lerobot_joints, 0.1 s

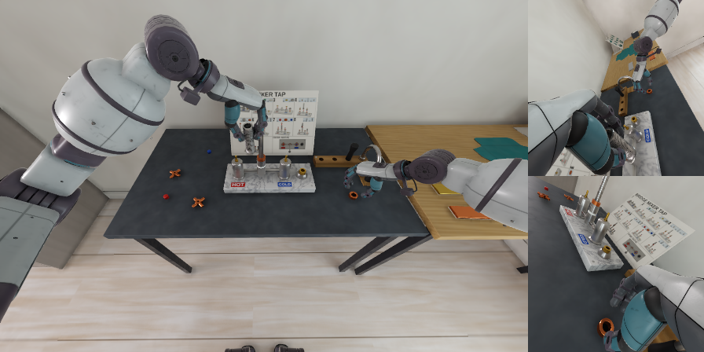R joints 77 79 -74 112 81 -35 -9, 624 -375 835, 3 2 -100, 77 63 3, 46, tips 21 25 153, 34 91 155, 9 91 154. L joints 84 40 -43 121 76 -83 0, 625 45 1101, 8 -2 -100, -40 91 -6, 20, tips 21 -36 153, 34 -77 154, 8 -76 154. Torso joints 458. Base. Head 0 50. Camera 205 0 1411, 64 0 -77, 0 -100 0
{"right_j1.pos": 77.3, "right_j2.pos": 78.7, "right_j3.pos": -73.5, "right_j4.pos": 111.6, "right_j5.pos": 80.7, "right_j6.pos": -34.7, "right_j7.pos": -8.8, "right_grip.pos": 38, "right_thumb_x.pos": 21.3, "right_thumb_y.pos": 24.6, "right_thumb_z.pos": 152.9, "right_index_x.pos": 33.8, "right_index_y.pos": 90.7, "right_index_z.pos": 154.5, "right_middle_x.pos": 9.2, "right_middle_y.pos": 90.9, "right_middle_z.pos": 154.3, "left_j1.pos": 84.0, "left_j2.pos": 39.9, "left_j3.pos": -43.4, "left_j4.pos": 121.0, "left_j5.pos": 75.8, "left_j6.pos": -82.6, "left_j7.pos": 0.0, "left_grip.pos": 17, "left_thumb_x.pos": 21.2, "left_thumb_y.pos": -35.7, "left_thumb_z.pos": 153.1, "left_index_x.pos": 33.9, "left_index_y.pos": -76.8, "left_index_z.pos": 154.4, "left_middle_x.pos": 8.4, "left_middle_y.pos": -75.8, "left_middle_z.pos": 154.4, "t1.pos": 457.9, "forward.pos": 0.0, "left.pos": 0.0, "turn_left.pos": 0.0, "pan.pos": 0.1, "tilt.pos": 49.9}

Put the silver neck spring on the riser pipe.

{"right_j1.pos": 77.3, "right_j2.pos": 78.7, "right_j3.pos": -73.5, "right_j4.pos": 111.5, "right_j5.pos": 80.8, "right_j6.pos": -34.6, "right_j7.pos": -8.9, "right_grip.pos": 39, "right_thumb_x.pos": 21.4, "right_thumb_y.pos": 24.5, "right_thumb_z.pos": 152.9, "right_index_x.pos": 33.8, "right_index_y.pos": 90.5, "right_index_z.pos": 154.5, "right_middle_x.pos": 9.3, "right_middle_y.pos": 90.6, "right_middle_z.pos": 154.3, "left_j1.pos": 87.4, "left_j2.pos": 36.4, "left_j3.pos": -43.7, "left_j4.pos": 115.5, "left_j5.pos": 74.7, "left_j6.pos": -82.4, "left_j7.pos": -2.5, "left_grip.pos": 5, "left_thumb_x.pos": 21.4, "left_thumb_y.pos": -44.6, "left_thumb_z.pos": 151.1, "left_index_x.pos": 32.6, "left_index_y.pos": -72.9, "left_index_z.pos": 153.4, "left_middle_x.pos": 8.7, "left_middle_y.pos": -71.7, "left_middle_z.pos": 152.6, "t1.pos": 457.9, "forward.pos": 0.0, "left.pos": 0.1, "turn_left.pos": 0.0, "pan.pos": 0.1, "tilt.pos": 50.0}
